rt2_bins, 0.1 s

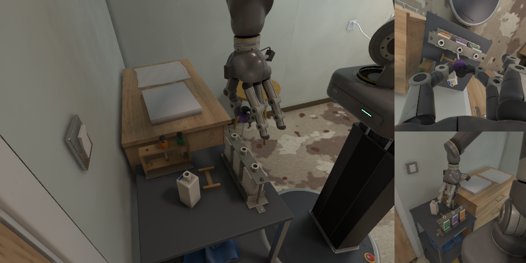R 461 8 1125, -2 5 -100, -45 89 6, 25, tips 0 -26 175, 30 100 175, 0 22 177, -30 100 175. Base. Camera 636 487 1461, -6 -78 -62, -99 13 -7

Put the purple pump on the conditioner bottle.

0 127 128 125 127 128 128 238 128 128 128 128 128 128 128 128 128 128 128 128 128 128 128
